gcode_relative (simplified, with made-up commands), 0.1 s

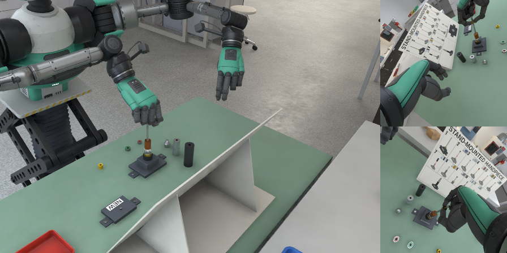R 503 12 146, 3 6 -100, 100 0 3, 1, tips 17 34 106, 18 58 108, 6 44 66, -10 42 59, -21 40 53. L 564 263 175, 1 -1 -100, -58 82 -1, 28, tips 15 -25 124, 24 -69 126, 7 -68 125, -10 -40 66, -21 -39 59. Base. Camera 1066 -528 656, -51 66 -55, 76 64 6

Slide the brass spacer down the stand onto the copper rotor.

T1 G91 G1 X0.0 Y0.3 Z-9.7 A1.8 B0.1 C0.0 S0.3
T2 G91 G1 X0.0 Y0.0 Z0.0 A0.0 B0.0 C0.0 S28.0
